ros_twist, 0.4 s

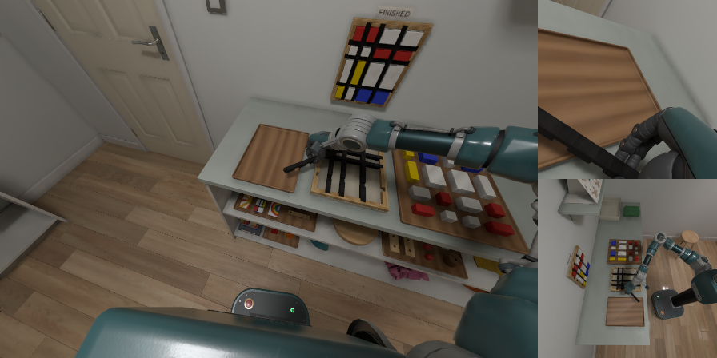R 581 -102 68, 1 0 -100, 86 51 1, 11, tips 14 34 124, 23 60 125, 6 60 125, -10 42 56, -22 42 51. Base. Camera 126 5 554, 58 7 -81, 12 -99 0

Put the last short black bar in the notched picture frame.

twist: {linear: {x: -0.087, y: -0.200, z: -0.001}, angular: {x: 0.00, y: -0.02, z: -1.04}}
gripper: {position: 0.000}
thumb: {thumb_x: 0.000, thumb_y: 0.000, thumb_z: 0.000}
index: {index_x: 0.000, index_y: 0.000, index_z: 0.000}
middle: {middle_x: 0.000, middle_y: 0.000, middle_z: 0.000}
ring: {ring_x: 0.000, ring_y: 0.000, ring_z: 0.000}
little: {little_x: 0.000, little_y: 0.000, little_z: 0.000}
cmd_vel: {linear: {x: 0.000, y: 0.000}, angular: {z: 0.000}}
